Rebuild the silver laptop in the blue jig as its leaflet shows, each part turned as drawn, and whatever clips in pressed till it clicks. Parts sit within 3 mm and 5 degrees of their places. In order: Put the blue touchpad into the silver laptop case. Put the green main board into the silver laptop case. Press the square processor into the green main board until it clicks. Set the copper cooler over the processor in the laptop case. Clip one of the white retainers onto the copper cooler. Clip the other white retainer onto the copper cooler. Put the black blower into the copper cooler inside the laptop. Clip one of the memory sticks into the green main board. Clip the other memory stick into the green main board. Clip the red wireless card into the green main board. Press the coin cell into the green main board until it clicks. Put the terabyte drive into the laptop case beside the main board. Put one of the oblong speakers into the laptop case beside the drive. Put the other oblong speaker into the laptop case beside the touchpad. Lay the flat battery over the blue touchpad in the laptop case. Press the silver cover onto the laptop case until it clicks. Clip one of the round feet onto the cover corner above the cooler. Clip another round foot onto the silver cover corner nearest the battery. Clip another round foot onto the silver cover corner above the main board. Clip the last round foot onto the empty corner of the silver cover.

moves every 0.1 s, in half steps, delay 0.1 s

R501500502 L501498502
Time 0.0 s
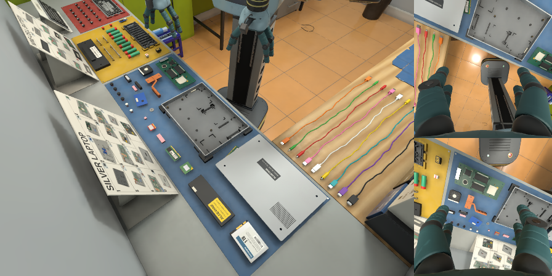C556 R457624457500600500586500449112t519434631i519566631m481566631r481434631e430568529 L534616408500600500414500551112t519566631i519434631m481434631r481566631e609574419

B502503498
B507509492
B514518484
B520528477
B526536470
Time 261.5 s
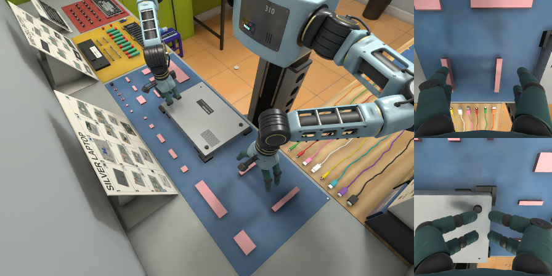C556 R457677415505600505438500579014t519485609i519515610m481515609r481485609e448599485 L538663324500600500441500581112t519566631i519434631m481434631r481566631e613593328

R373496573504474498500e502490546
R366498576503472499500
R364498580503472499500
R364498580503472499500
R364498580503472499500
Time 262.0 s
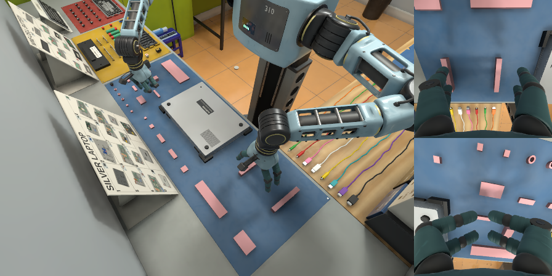C556 R430676429506600507425500566014t519485609i519515610m481515609r481485609e449598495 L537663324500600500441500581112t519566631i519434631m481434631r481566631e613593328

R365498578504472500500
R365500578504472500500
R369502576506472499500
R386512565503476499500
R407520553503480499500
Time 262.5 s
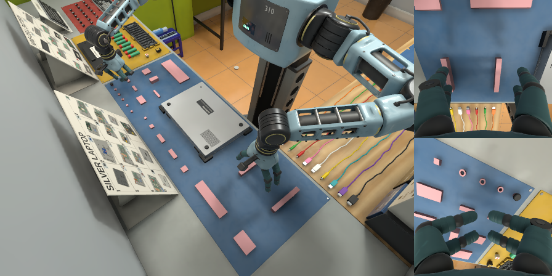C556 R400676447507599511413500548014t519485609i519515610m481515609r481485609e449600493 L537663324500600499441500581112t519566631i519434631m481434631r481566631e613593328

R441524534
R469520518
R491512506501496503500
R499504502501498503500
hold
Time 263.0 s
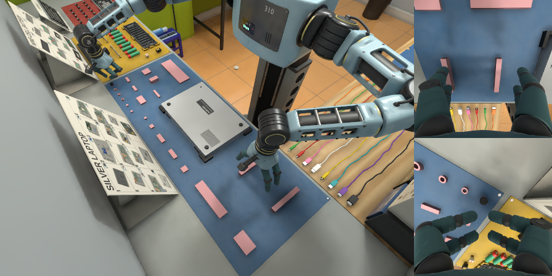C556 R387680454507599513409501540014t519485609i519515610m481515609r481485609e449606482 L537663324500600499441500581112t519566631i519434631m481434631r481566631e613593328

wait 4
R504498500
hold
R504498500
hold
hold
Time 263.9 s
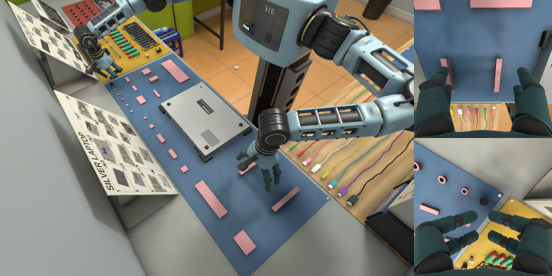C556 R387680454506599513408500540014t519485609i519515610m481515609r481485609e449606483 L537663324500600500441500581112t519566631i519434631m481434631r481566631e613593328

R502506501
R499514502499500502500
R499524502
R501526503
R502528501
R503528502
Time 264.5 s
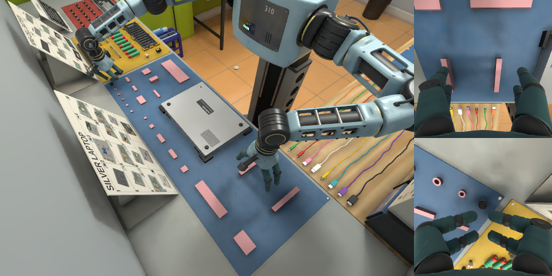C556 R387684454505599513408500540014t519485609i519515610m481515609r481485609e449608481 L537663324500600499441500581112t519566631i519434631m481434631r481566631e613593328

R503522502
R504516500
hold
hold
hold
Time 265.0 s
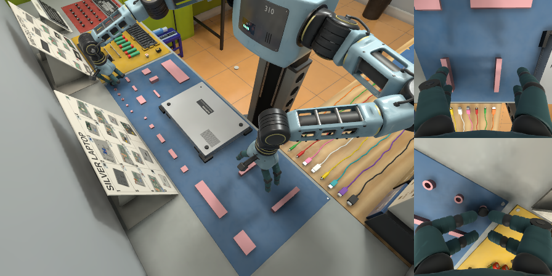C556 R387689454505599512408500540014t519485609i519515610m481515609r481485609e450611478 L537663324500600499441500581112t519566631i519434631m481434631r481566631e613593328

hold
hold
hold
R502498504
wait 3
Rt500505500i500495500m500495500r500505500
R503500502
Rt500505500i500495500m500495500r500505500
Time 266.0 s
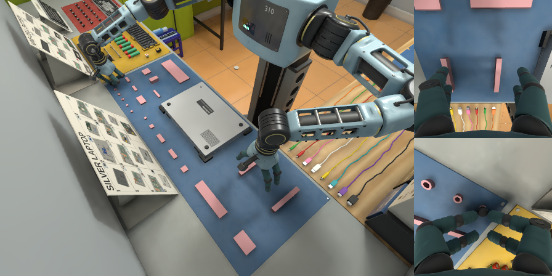C556 R387689454505599513408500540010t519487609i519513609m481513609r481487609e450611478 L537663324500600500441500581112t519566631i519434631m481434631r481566631e613593328

Rt500505500i500495500m500495500r500505500
Rt500500499i500500499m500495500r500505500
Rt500500499m500495500r500505500
Rt500502499i500497498m500499499r500501499
Rt500504498i500494497m500498497r500502497
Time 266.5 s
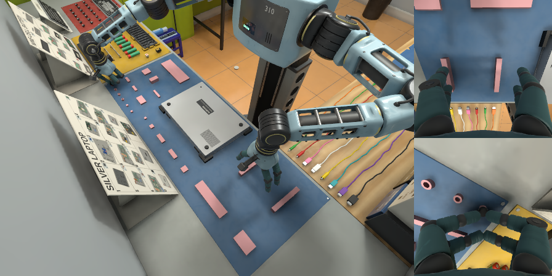C556 R387689454505599512408500540006t519489609i519512609m481507609r481493610e450611478 L537663324500600500441500581112t519566631i519434631m481434631r481566631e613593328

R503494502m500498497r500502497
R503490502m500497497r500503497
R503486502t500504498i500493496
R503482502t500505497i500493495m500497497r500503497
R504470500i500492494m500496497r500504497
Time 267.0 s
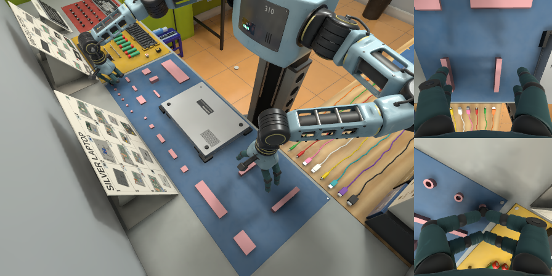C556 R387688454505599513408500540006t519490610i519511610m481506608r481494608e450610479 L537663324500600500441500581112t519566631i519434631m481434631r481566631e613593328

R509456501
R525442497t500506496i500491494m500495497r500505497
R551438494i500490493
R586448491t500507495m500494496r500506496e503448589
R617462487
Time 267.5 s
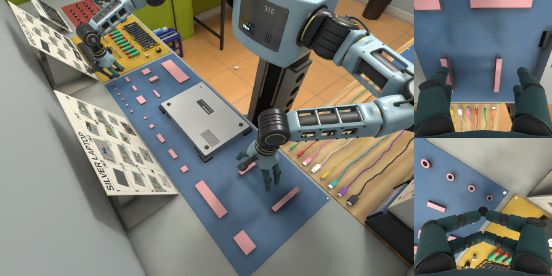C556 R392677453504599513408499540006t519490610i519511610m481506607r481494607e449603489 L537663324500600500441500581112t519566631i519434631m481434631r481566631e613593328

R643480484
R651492482
R655498480
R657500481
R657500481
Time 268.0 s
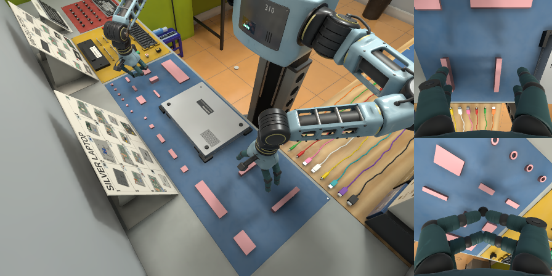C556 R422674449504599513408498540006t519490609i519511610m481506607r481495607e452597507 L537663324500600500441500581112t519566631i519434631m481434631r481566631e613593328

R657500481
R657500481
R657500481e495500490
R655500480e490498475
R655502480
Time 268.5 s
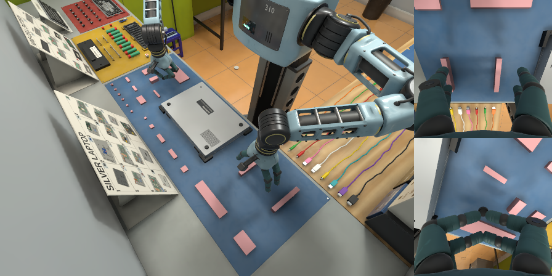C556 R456674445504599513408498540006t519490609i519511610m481506607r481495607e453597512 L538663324500600500441500581112t519566631i519434631m481434631r481566631e613593328

R654504481
R650506484
R630516485
R605526488
R568528493
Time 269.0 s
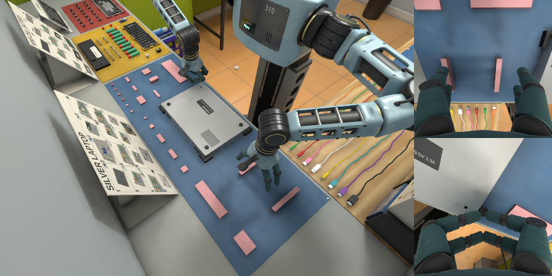C556 R487676440504599513408498540006t519490609i519511610m481506607r481495607e450599499 L538663324500600499441500581112t519566631i519434631m481434631r481566631e613593328

R537522497
R516514501
hold
hold
hold
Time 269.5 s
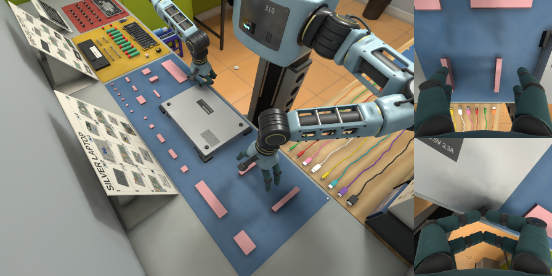C556 R494679440505599513408499540006t519490609i519511610m481506607r481495607e449603492 L538663324500600500441500581112t519566631i519434631m481434631r481566631e613593328

hold
hold
R499500502
hold
R499500502
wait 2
R500502500
R500506500501500498500
R500508500
R501508503
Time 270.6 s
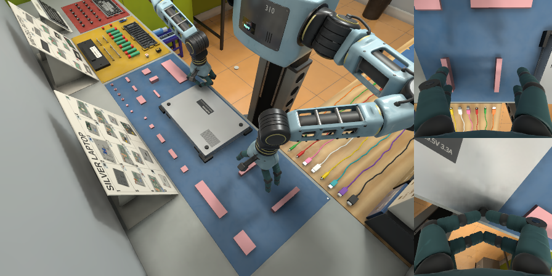C556 R493680439506599513408500540006t519490609i519511610m481506607r481495607e449603492 L538663324500600500441500581112t519566631i519434631m481434631r481566631e613593328

R501508503
R501510503
R502508501
R501510503
hold
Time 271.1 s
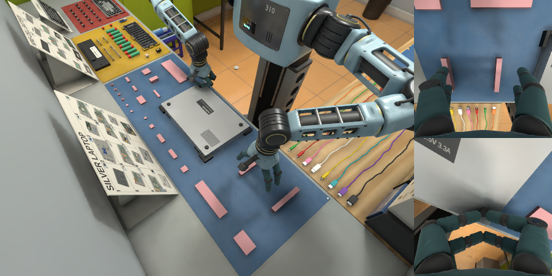C556 R493681439506599513408500540006t519490609i519512609m481506607r481495607e449604492 L538663324500600499441500581112t519566631i519434631m481434631r481566631e613593328

hold
hold
R501508503
hold
R502508504
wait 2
R501502503
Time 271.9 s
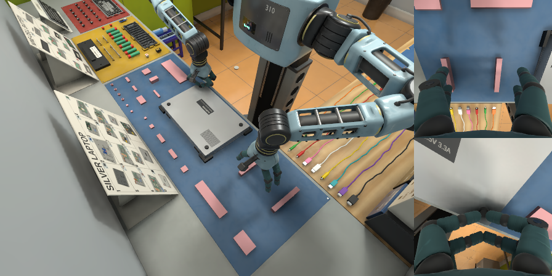C556 R493682439505599512408500540006t519490609i519512609m481506607r481495607e449604492 L538663324500600500441500581112t519566631i519434631m481434631r481566631e613593328

R501494503
R501490503
R502488501
R502490501t500506497i500488492
R502492501e500490493
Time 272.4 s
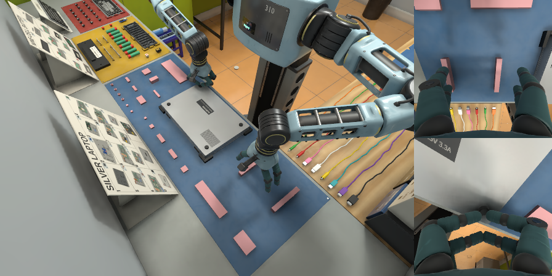C556 R494681440506599513408500540005t519491609i519512610m481506607r481495607e449603492 L537663324500600500441500581112t519566631i519434631m481434631r481566631e613593328

hold
hold
hold
hold
R501502503499500502500
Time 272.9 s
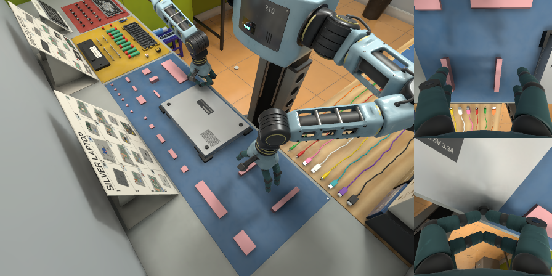C556 R494680439506599513408500540005t519490610i519512610m481506607r481495607e449602492 L538663324500600500441500581112t519566631i519434631m481434631r481566631e613593328

R500506504
R500508504
R499508502
R499508502
R502510501
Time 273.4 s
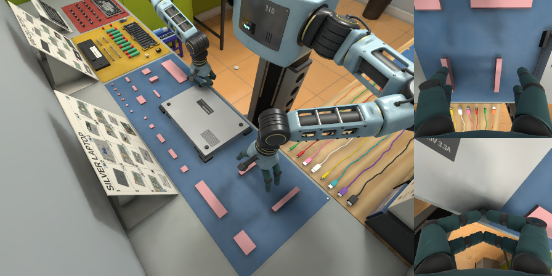C556 R493681440505599513408499540005t519490610i519512610m481506607r481495607e449602492 L538663324500600500441500581112t519566631i519434631m481434631r481566631e613593328

R501510503
R501512503
hold
hold
hold
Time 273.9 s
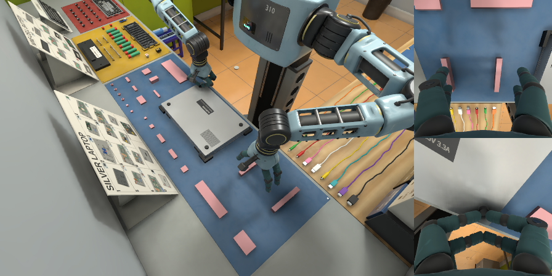C556 R493682440505599512408499540006t519490609i519511609m481506607r481495607e449603492 L538663324500600500441500581112t519566631i519434631m481434631r481566631e613593328

R501510503t500507496i500487491m500493495r500507495
R501514503t500507495r500507494
R501520503t500508495m500493494
R501524503
R501526503t500508495i500488493
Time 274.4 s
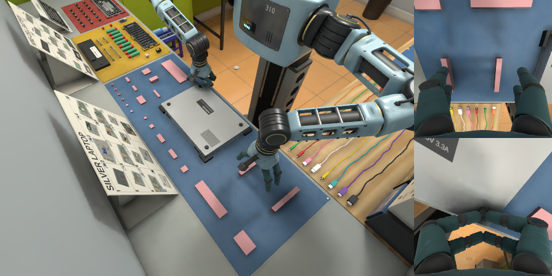C556 R493683439504599512408499540004t519490608i519511608m481506607r481495607e449603492 L538663324500600499441500581112t519566631i519434631m481434631r481566631e613593328

R501528503t500506497i500490495m500494496r500506496
R499530502t500504499i500493498m500497498r500503498
Rt500502502i500495501m500499500r500501500
R498528503
hold
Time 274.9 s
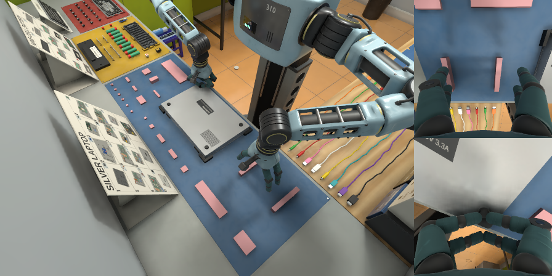C556 R494684439504599510408499540005t519491605i519512604m481506608r481494608e449604492 L538663324500600499441500581112t519566631i519434631m481434631r481566631e612593328

hold
R498514503
R498502503
R498494503
R498492503
R501492503
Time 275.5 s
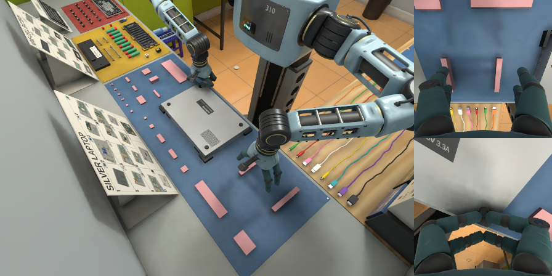C556 R493683439504599511408499540005t519490608i519512607m481506608r481494608e449604492 L538663324500600500441500581112t519566631i519434631m481434631r481566631e613593328

R501494503t500504498i500493497m500498498r500502498
Rt500505496i500492495m500497497r500503497
Rm500496497r500504497
Rt500506496i500491494
Ri500490493m500495497r500505497
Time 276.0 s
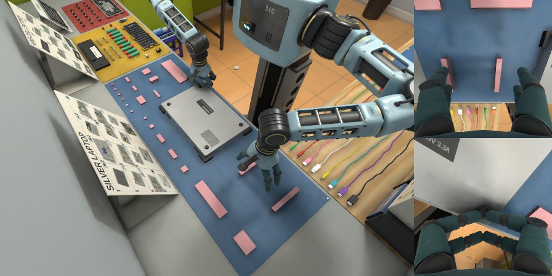C556 R493681440505599513408499540006t519490609i519511610m481506607r481494607e449603492 L538663324500600500441500581112t519566631i519434631m481434631r481566631e613593328

Rr500505496
Rt500507495i500489492m500494496r500506496
Ri500488491
Rm500494495r500506495
R501498503
R501496503i500487490m500493495r500507495
hold
Rt500508495r500507495
Rm500493495
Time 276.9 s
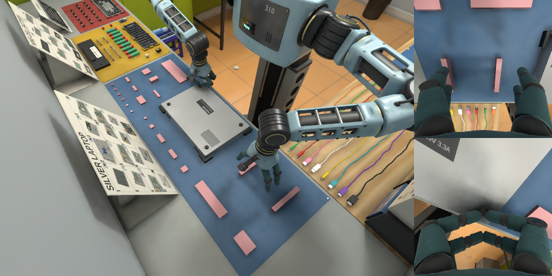C556 R493681440505599513408499540005t519490609i519511610m481506607r481495607e449603492 L538663324500600500441500581112t519566631i519434631m481434631r481566631e613593328

Rt500508494i500487489
R502500501
hold
hold
R501496503
R501494503
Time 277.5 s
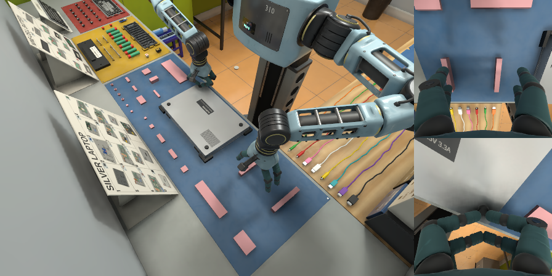C556 R493681440505599513408499540005t519490609i519511610m481506607r481495607e449603492 L538663324500600500441500581112t519566631i519434631m481434631r481566631e613593328

R501492503
R502490501
hold
R501494503
hold
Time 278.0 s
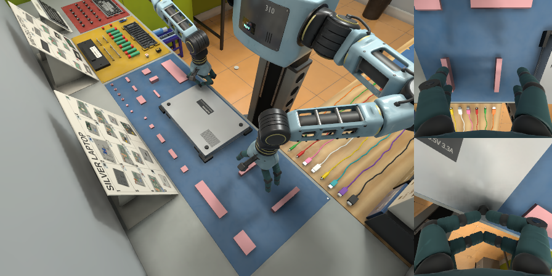C556 R494679440505599513408500540005t519490609i519511610m481506607r481495607e449602492 L538663324500600500441500581112t519566631i519434631m481434631r481566631e613593328

hold
hold
R500504500
R501506498
R501510498
R502510501
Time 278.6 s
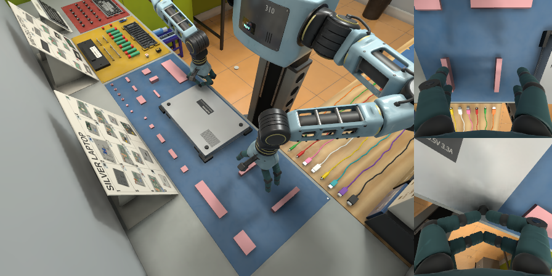C556 R493680439505599513408499540005t519490609i519511610m481506607r481495607e449602492 L538663324500600500441500581112t519566631i519434631m481434631r481566631e613593328

R501510503
R501510503
R502510501
R502508501
R502508501
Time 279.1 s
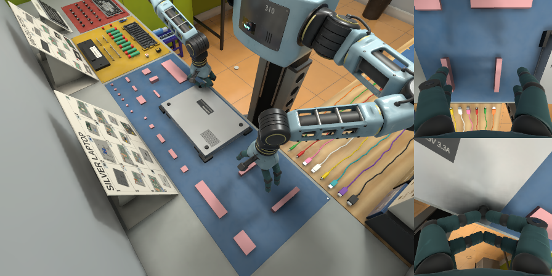C556 R493682439505599513408499540005t519490609i519512609m481506607r481495607e449603492 L538663324500600500441500581112t519566631i519434631m481434631r481566631e613593328

hold
Rt500507495i500486489r500507494
hold
hold
R501510503t500510493i500482485m500489490r500511490
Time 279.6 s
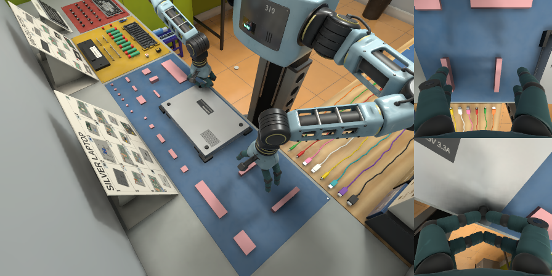C556 R493682439505599512408499540006t519490608i519512608m481506607r481495607e449604492 L538663324500600500441500581112t519566631i519434631m481434631r481566631e613593328

R501514503t500512492i500481483m500487488r500513488
R501520503
R501524503t500512491i500481486
R499530502i500481486
R499528502t500510494i500484489m500488490r500512490
R499528502t500508497i500486493m500491493r500509493
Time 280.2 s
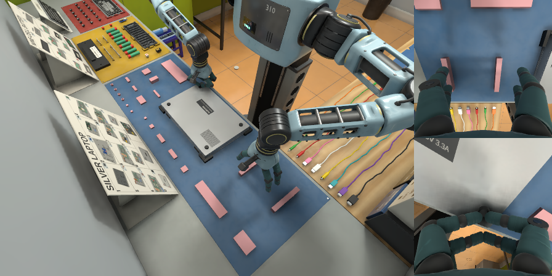C556 R494683439504599511408499540003t519492606i519510606m481505606r481495606e449604492 L538663324500600499441500581112t519566631i519434631m481434631r481566631e613593328

R499528502t500506499i500489496m500493495r500507495
Rt500504501i500491499m500496497r500504497
R497528501t500502502i500494501m500499499r500501499
Rt500501503i500495503m500499500r500501500
hold
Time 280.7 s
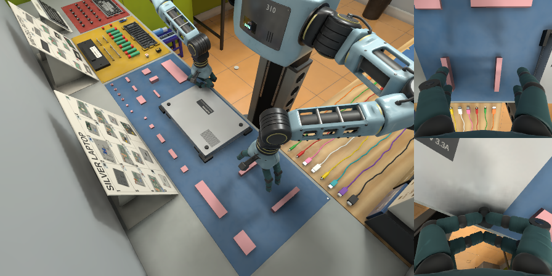C556 R494684439503599510408499540003t519492605i519511604m481506607r481494607e449605492 L538663324500600499441500581112t519566631i519434631m481434631r481566631e612593328

hold
R497512501
R498500499i500495503
R497494498
R498492499
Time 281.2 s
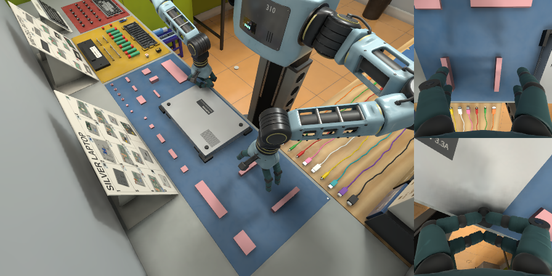C556 R494683440504599510408499540004t518491606i519511606m481507608r481494608e449604493 L538663324500600499441500581112t519566631i519434631m481434631r481566631e613593328

R500492500t500503500i500495499
R500492500
R501494503i500494497m500498498r500502498
Rt500504497i500493496
Rm500497497r500503497
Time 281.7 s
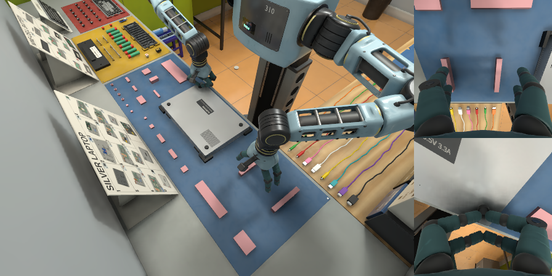C556 R493682439505599513408499540004t519491609i519511609m481507608r481494608e449604492 L537663324500600500441500581112t519566631i519434631m481434631r481566631e613593328

Rm500497498r500503498
hold
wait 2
R502498501
hold
hold
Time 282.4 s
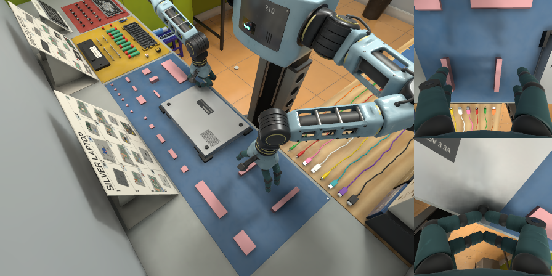C556 R493681439505599513408499540003t519491609i519510609m481506607r481494607e449604492 L538663324500600500441500581112t519566631i519434631m481434631r481566631e613593328

hold
R501496503
R501494503
R501492503
R501490503t500502499i500495496m500499499r500501499
hold
